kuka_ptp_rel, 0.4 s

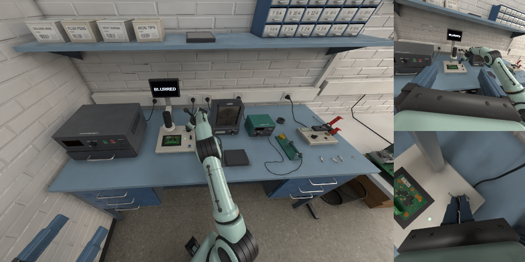R joints 11 39 -44 56 47 51 107, 512 -532 56, 55 -4 -84, 16 -98 15, 10. L joints -43 -39 -21 133 55 32 88, 234 68 354, 49 -87 -7, -87 -49 -1, 94. Torso joints 278. Camera 9 -61 703, 47 -53 -70, -75 -66 0

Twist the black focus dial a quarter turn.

R: PTP_REL {A1 -6.34, A2 -0.10, A3 -5.91, A4 5.06, A5 -0.49, A6 -6.70, A7 16.36}
R: GRIP(0.0)
